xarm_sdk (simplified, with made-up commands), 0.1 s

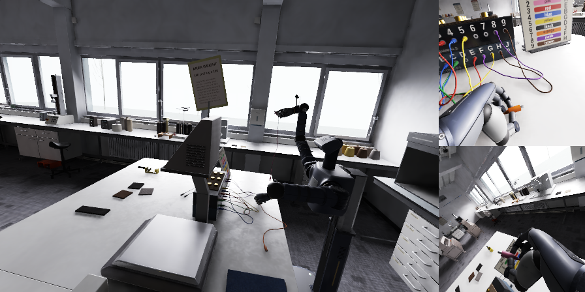R 389 -372 672, 82 44 -38, 43 -90 -10, 2, tips 18 34 106, 19 57 108, 7 44 64, -10 43 57, -22 41 52. L 436 -88 9, 2 -47 -88, -100 -3 0, 1, tips 18 -34 105, 19 -57 107, 6 -44 70, -10 -40 62, -21 -40 56. Base. Camera 545 1231 761, 18 -95 -25, -98 -20 7
right.set_servo_cartesian([388.7, -371.9, 672.5, -165.3, -66.8, 12.2])
right.set_gripper_position(14)
right.move_thumb(18.1, 34.0, 106.3)
right.move_index(19.1, 56.8, 108.4)
right.move_middle(6.5, 44.4, 63.7)
right.move_ring(-10.0, 43.2, 56.7)
right.move_little(-22.1, 41.1, 51.7)
left.set_servo_cartesian([436.3, -88.4, 9.0, -179.8, -28.2, -88.1])
left.set_gripper_position(9)
left.move_thumb(17.7, -34.3, 105.3)
left.move_index(18.7, -56.8, 106.7)
left.move_middle(6.1, -43.8, 70.5)
left.move_ring(-9.8, -40.4, 62.4)
left.move_little(-20.8, -39.6, 56.3)
base.move(0.0, 0.0, 0.0)

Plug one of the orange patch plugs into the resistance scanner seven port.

right.set_servo_cartesian([388.3, -372.0, 672.6, -165.4, -66.8, 12.2])
right.set_gripper_position(0)
right.move_thumb(18.6, 38.4, 104.7)
right.move_index(19.2, 52.5, 105.5)
right.move_middle(6.5, 44.4, 63.8)
right.move_ring(-10.3, 42.9, 56.0)
right.move_little(-21.8, 41.0, 51.9)
left.set_servo_cartesian([436.5, -88.7, 29.3, -179.8, -28.2, -88.0])
left.set_gripper_position(0)
left.move_thumb(17.8, -37.2, 104.3)
left.move_index(18.9, -53.2, 105.9)
left.move_middle(6.1, -43.8, 68.3)
left.move_ring(-9.8, -40.4, 59.7)
left.move_little(-20.9, -39.6, 54.3)
